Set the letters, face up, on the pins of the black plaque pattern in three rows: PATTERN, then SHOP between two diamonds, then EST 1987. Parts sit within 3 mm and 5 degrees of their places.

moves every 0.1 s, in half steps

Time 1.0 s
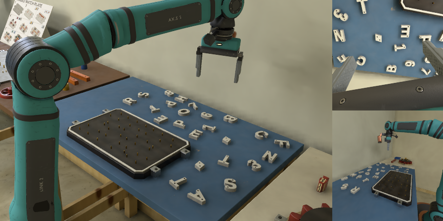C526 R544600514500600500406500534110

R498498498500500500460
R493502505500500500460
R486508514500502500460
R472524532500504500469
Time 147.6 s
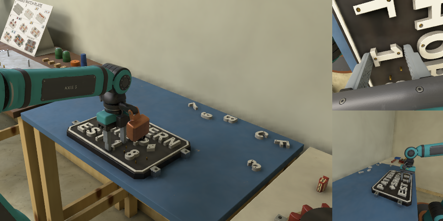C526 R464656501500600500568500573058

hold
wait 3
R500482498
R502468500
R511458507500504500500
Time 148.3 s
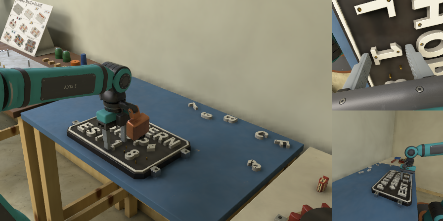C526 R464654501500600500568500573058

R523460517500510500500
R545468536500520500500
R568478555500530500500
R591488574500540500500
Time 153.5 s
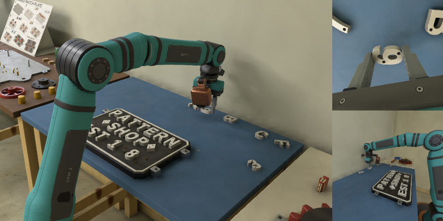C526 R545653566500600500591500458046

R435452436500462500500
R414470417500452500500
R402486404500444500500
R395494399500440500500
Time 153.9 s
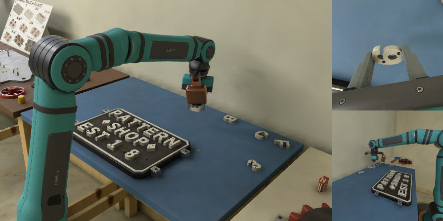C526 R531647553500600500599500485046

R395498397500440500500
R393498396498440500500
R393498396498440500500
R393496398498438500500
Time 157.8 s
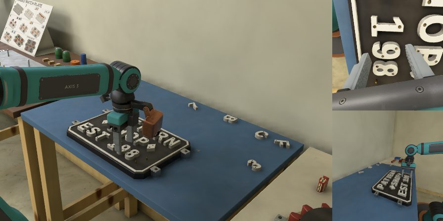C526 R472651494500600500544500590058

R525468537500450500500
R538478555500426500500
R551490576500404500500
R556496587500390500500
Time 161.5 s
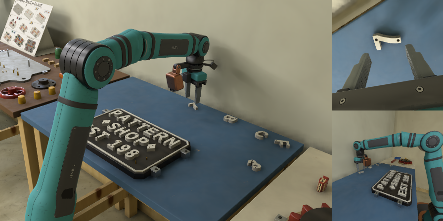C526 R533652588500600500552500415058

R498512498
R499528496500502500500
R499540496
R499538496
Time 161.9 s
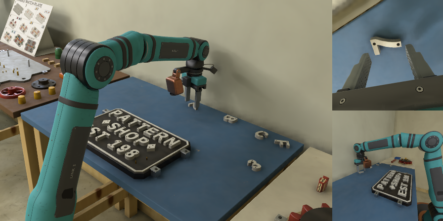C526 R533657588500600500552500414058

R498528498
R498516498
R498508498
hold
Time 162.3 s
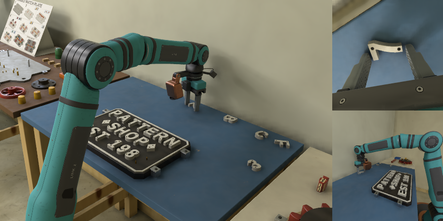C526 R533661587500600500552500414058

hold
R498496500500500500482
hold
hold
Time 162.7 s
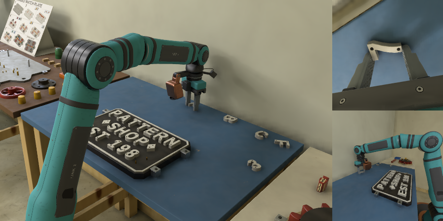C526 R533661588500600500552500414047

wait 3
R498480498500500500490
R497462496
R492442487500504500500
R486434472500510498500
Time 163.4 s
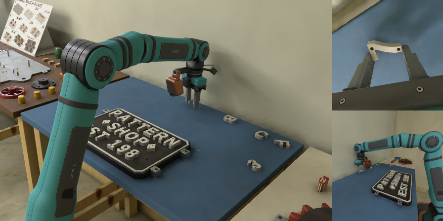C526 R533656587500600500551500414047

R472438445500518498500
R461450421500528500500
R447470396500536500500
R441486381500542500500
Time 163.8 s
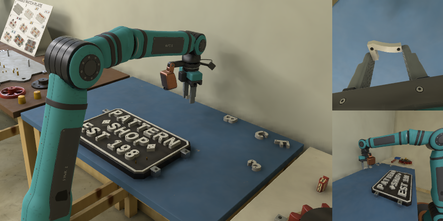C526 R527647574500600500537500407047

R436494372500544500500
R438498369500544500500
R438498369500546500500
R438498371500546500500
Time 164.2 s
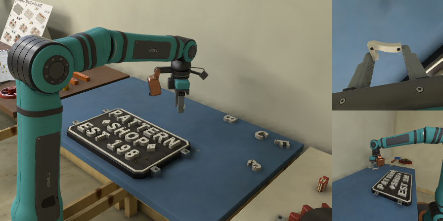C526 R516647551500600501510500401047

R436498372498546500500
R436496370498544502500
R436498370498544502500
R438498369500546500500
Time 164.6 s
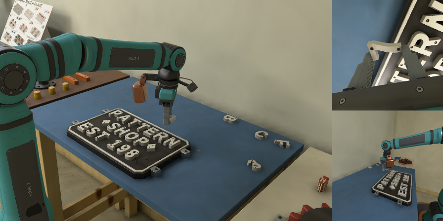C526 R505647528500600500482500402047

R438498371500546500500
R438496371500546500500
R438496371498544500500
R438498371498544500500
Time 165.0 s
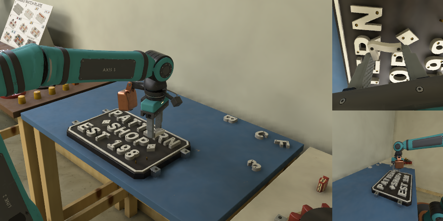C526 R494647505500600501454501411047

R443504381498542500500
R449510396500536500500
R463516422500526500500
R477516449500518500500
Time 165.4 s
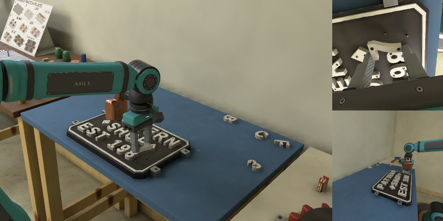C526 R485649485500600501435501424047

R488512473
R496506488498504500500
hold
R500498500
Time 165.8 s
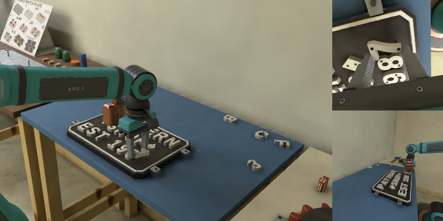C526 R484651482500600500432500427047

hold
R500500500
R500508500
R502518500
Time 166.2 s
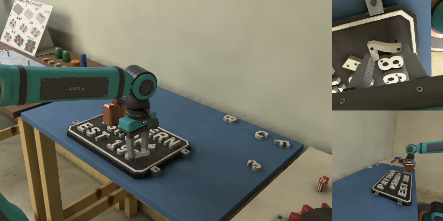C526 R484651482500600500432500427047

R502524500
R500524498
R500518498
R500512498500500500511
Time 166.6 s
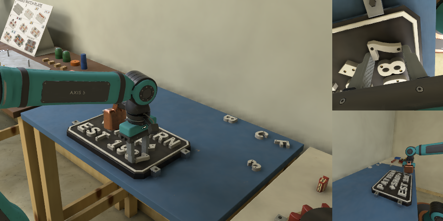C526 R484655482500600500432500427047

hold
hold
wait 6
R502500498
hold
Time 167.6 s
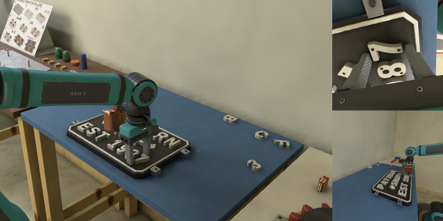C526 R484656482500600500432500427058

hold
hold
R500482498
R500466498
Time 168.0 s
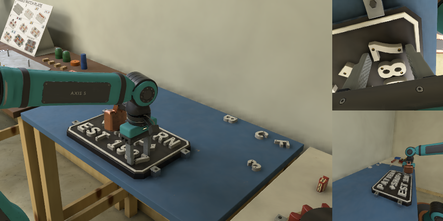C526 R484655482500600500432500427058

R498456498
R498450500
R500422500
R500392498500500500540
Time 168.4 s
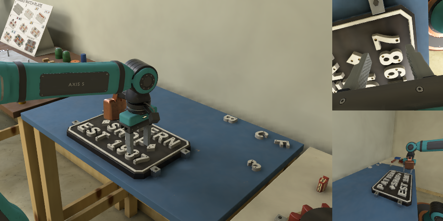C526 R484644482500600500432500427058

R500370498500500500540
R500370498500500500540
R500396498500500500520
R500428498
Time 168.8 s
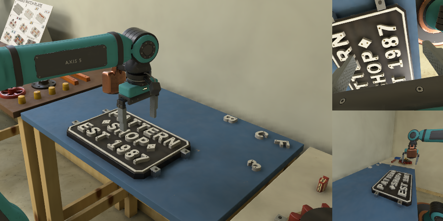C526 R484624482500600500432500427110

R500464498
R500484498
hold
hold
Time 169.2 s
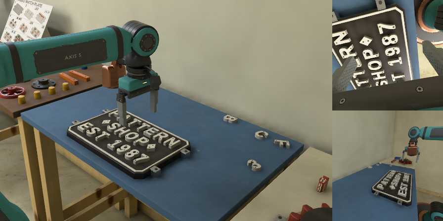C526 R484620482500600500432500427110

hold
hold
hold
hold
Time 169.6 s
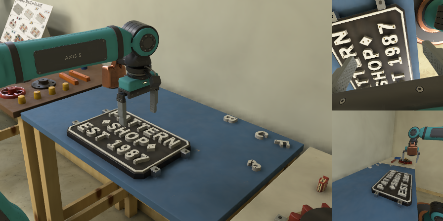C526 R484620482500600500432500427110

hold
hold
hold
hold
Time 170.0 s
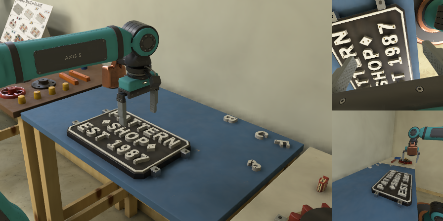C526 R484620482500600500432500427110

done
